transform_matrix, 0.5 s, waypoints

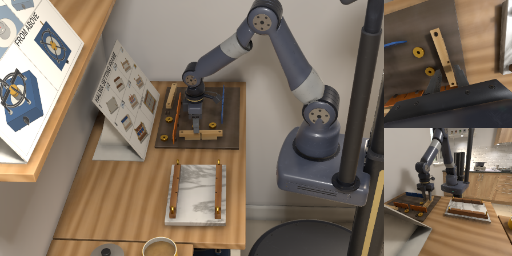R 493 26 918, 1 0 -100, -31 95 -1, 34. Base. Camera -83 1519 2138, 29 -74 -61, -94 -34 -4
matrix: -0.951 -0.309 0.005 0.493 -0.309 0.951 -0.004 0.026 -0.004 -0.006 -1.000 0.918; gripper: 0.034
base: 0.000 0.000 0.000

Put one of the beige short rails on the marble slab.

matrix: -0.951 -0.308 -0.001 0.494 -0.308 0.951 -0.009 0.026 0.004 -0.008 -1.000 0.883
